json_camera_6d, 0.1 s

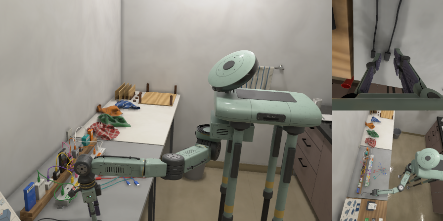R -305 447 1402, 10 94 34, -18 -31 93, 33. Base. Camera 1734, 4 -95 -31
{"arm": {"position": [-0.305, 0.447, 1.402], "rotation": [-0.978, 0.158, -0.136, -0.180, -0.314, 0.932], "gripper": 0.033}, "base": [0.000, 0.000, 0.000]}

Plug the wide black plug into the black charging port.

{"arm": {"position": [-0.304, 0.463, 1.408], "rotation": [-0.978, 0.154, -0.137, -0.180, -0.313, 0.932], "gripper": 0.033}, "base": [0.000, 0.000, 0.000]}
